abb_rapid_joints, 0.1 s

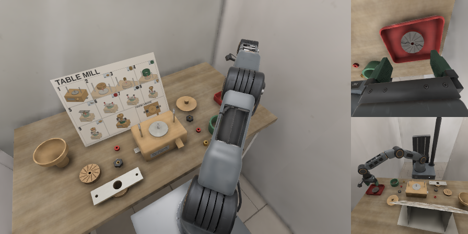R joints 51 54 52 0 74 -54, 441 -475 114, 0 -1 -100, 4 -100 1, 89. Torso joints 488. Base. Camera 7 127 662, 56 -33 -76, -51 -86 0
MoveAbsJ [51.2,53.8,51.9,0.0,73.9,-53.6], vmax, fine, tool0;
g_MoveTo 89.5;
Set_torso [488.1];
Set_base [0.0,0.0,0.0];

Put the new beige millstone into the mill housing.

MoveAbsJ [48.5,43.7,65.4,0.0,70.7,-51.0], vmax, fine, tool0;
